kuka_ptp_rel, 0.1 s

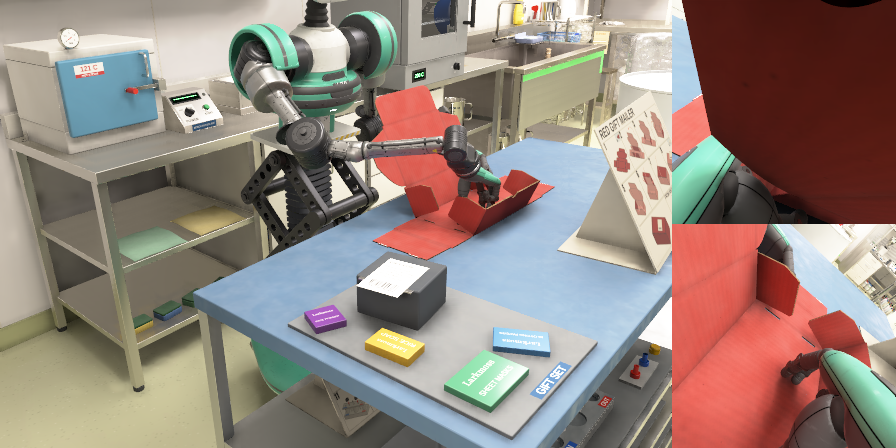R joints 60 17 -47 61 78 -77 -61, 570 -39 865, 1 1 -100, 4 100 1, 91, tips 15 -7 124, 24 99 125, 6 98 124, -10 41 64, -22 39 58. L joints -12 15 -7 124 26 -38 58, 468 103 884, 39 -79 -47, -90 -44 0, 44, tips 16 -16 124, 24 -76 125, 6 -74 125, -9 -40 64, -21 -38 57. Torso joints 269. Base. Camera 1266 -1239 1424, -64 66 -39, 73 68 -3

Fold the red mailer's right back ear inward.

R: PTP_REL {A1 0.06, A2 -0.18, A3 -0.04, A4 -0.39, A5 -0.01, A6 0.05, A7 -0.17}
R: GRIP(88.6)
L: PTP_REL {A1 -1.99, A2 0.75, A3 0.14, A4 1.26, A5 -2.53, A6 1.14, A7 3.03}
L: GRIP(52.5)
L: SET_thumb({thumb_x -0.5, thumb_y -1.6, thumb_z -0.1})
